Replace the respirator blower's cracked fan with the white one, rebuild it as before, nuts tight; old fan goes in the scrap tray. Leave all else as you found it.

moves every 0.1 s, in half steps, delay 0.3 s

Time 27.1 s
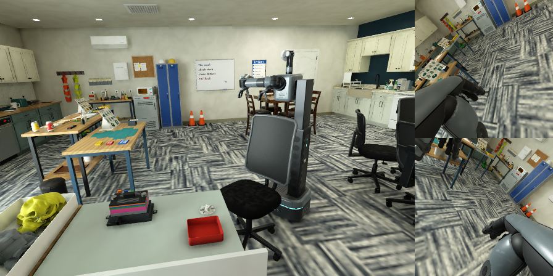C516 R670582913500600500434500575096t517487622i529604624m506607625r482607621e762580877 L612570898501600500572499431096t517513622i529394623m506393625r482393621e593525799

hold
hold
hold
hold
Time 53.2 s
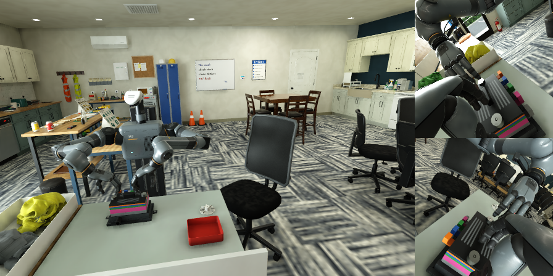C516 R373636489504599510599494513051t517513624i527581625m506581624r484581621e292600544 L416634499494600508599505514052t517487624i527420625m506419625r484418621e491600570

R500520500 L498538516
R500510500 L498530504
L501522498
Rm500501501
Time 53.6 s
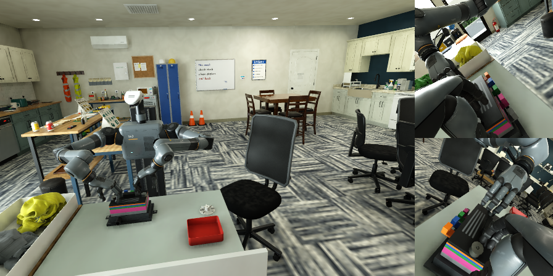C516 R374643488504599509599495512051t517513624i527581625m506581624r484581621e292603544 L415642507494600508599505512052t517487624i527420625m506419625r484418621e495603575

hold
hold
R498500499m500501502 L503502499
R496496498 L504496500
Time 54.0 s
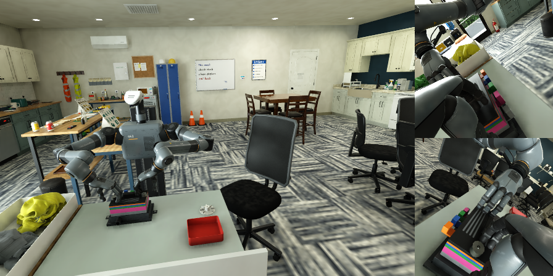C516 R374643488505599509599494512051t517513624i527581625m506581624r484581621e292603544 L415644508493600507599506512051t517487624i527420625m506419624r484418621e495604575

R486496498 L517494501m500500501
R477498499 L528496501e511490511
R477500514 L524498488500500500500e502492501
R483500530m500499499 L517498470r501507500
R487502542i499491500 L514500456r501510500
